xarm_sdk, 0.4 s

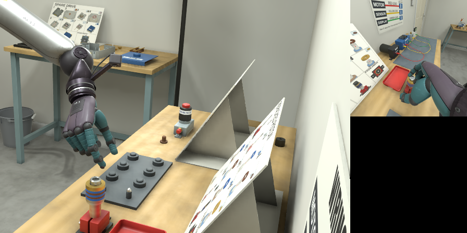R 399 -312 161, 29 -46 -84, -84 -54 1, 34, tips 15 13 124, 15 81 126, 7 43 71, -10 41 61, -22 40 56. Base. Camera -58 -939 536, 68 65 -34, 71 -70 8
arm.set_servo_cartesian([398.6, -312.0, 161.4, 179.2, -32.8, -56.6])
arm.set_gripper_position(304)
arm.move_thumb(14.9, 12.5, 124.5)
arm.move_index(14.7, 80.9, 125.6)
arm.move_middle(6.7, 42.9, 71.3)
arm.move_ring(-9.8, 41.2, 60.7)
arm.move_little(-21.6, 39.8, 56.1)
base.move(0.0, 0.0, 0.0)

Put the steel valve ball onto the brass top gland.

arm.set_servo_cartesian([473.9, -283.8, 94.6, 179.1, -32.2, -49.2])
arm.set_gripper_position(297)
arm.move_thumb(14.9, 13.1, 124.5)
arm.move_index(14.7, 80.4, 125.7)
arm.move_middle(6.0, 43.3, 74.2)
arm.move_ring(-9.8, 40.3, 65.8)
arm.move_little(-21.2, 39.3, 59.1)
